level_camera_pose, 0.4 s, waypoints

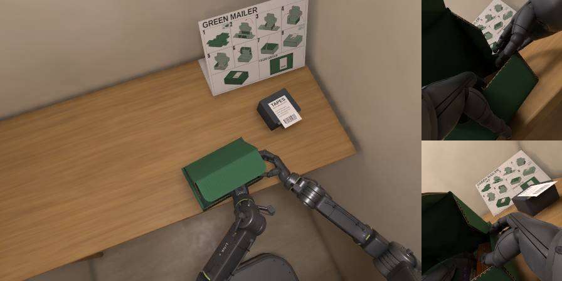R 154 904 235, -97 22 7, 7 -2 100, 46, tips 11 12 104, 17 68 105, 3 72 105, -10 68 102, -23 69 92. L 92 954 179, -7 97 25, 20 26 -94, 81, tips 13 10 103, 11 -77 106, 3 -90 105, -11 -90 102, -23 -88 86. Base. Camera 1788, 0 94 34, 100 0 0
R538726309403522507507498600046t500500500i500500500m500500500r500500500l500500500 L523739295493597525520526406081t500500500i500500500m500500500r500500500l500500500 B500500500

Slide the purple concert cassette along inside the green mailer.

R538726309403522507506498600032t500498501m500488500 L524740295494597523519524405081i515494499r500501500
